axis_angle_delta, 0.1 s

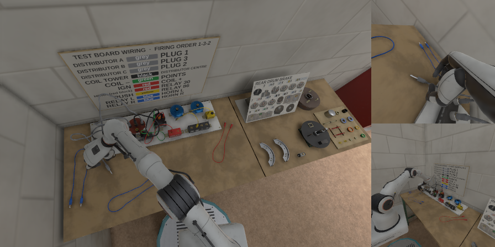R 537 561 45, 4 6 -100, -48 88 4, 12, tips 24 43 155, 25 90 156, 9 62 105, -14 57 94, -30 55 84. Base. Camera 300 244 989, 42 -14 -89, -9 -99 11

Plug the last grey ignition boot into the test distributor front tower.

position: 0.0 -0.1 -1.5; rotation: -0.84 0.54 -0.10 0.5; gripper: 1.2; thumb: 0.0 0.0 0.0; index: 0.0 0.0 0.1; middle: -0.1 0.0 0.0; ring: 0.0 0.1 -0.1; little: 0.0 0.0 0.0
